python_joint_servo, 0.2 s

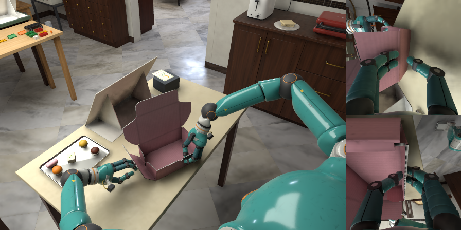R joints 113 49 -102 91 -64 43 49, 523 -13 50, -2 43 -90, -100 -6 0, 0, tips 0 -7 144, 12 6 146, -12 6 146. L joints 69 57 -51 54 -35 77 79, 581 215 56, -1 -92 -39, 0 39 -92, 17, tips 0 16 145, 12 -18 146, -12 -18 146. Torso joints 411. Base. Camera -60 413 897, 65 -40 -64, -51 -86 1
right.servo_j([1.969, 0.856, -1.775, 1.587, -1.118, 0.755, 0.847])
right.gripper.move(0.000)
right.move_thumb(0.000, -0.007, 0.144)
right.move_index(0.012, 0.006, 0.146)
right.move_middle(-0.012, 0.006, 0.146)
left.servo_j([1.201, 1.003, -0.883, 0.939, -0.605, 1.344, 1.382])
left.gripper.move(0.017)
left.move_thumb(0.000, 0.016, 0.145)
left.move_index(0.012, -0.018, 0.146)
left.move_middle(-0.012, -0.018, 0.146)
torso.move(0.411)
base.move(0.000, 0.000, 0.000)

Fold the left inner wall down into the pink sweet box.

right.servo_j([1.964, 0.853, -1.777, 1.585, -1.118, 0.754, 0.845])
right.move_thumb(0.000, 0.022, 0.124)
right.move_index(0.012, -0.017, 0.134)
right.move_middle(-0.012, -0.020, 0.131)
left.servo_j([1.192, 0.985, -0.866, 1.006, -0.577, 1.293, 1.415])
left.gripper.move(0.036)
left.move_thumb(0.000, 0.031, 0.146)
left.move_index(0.012, -0.031, 0.147)
left.move_middle(-0.012, -0.030, 0.147)
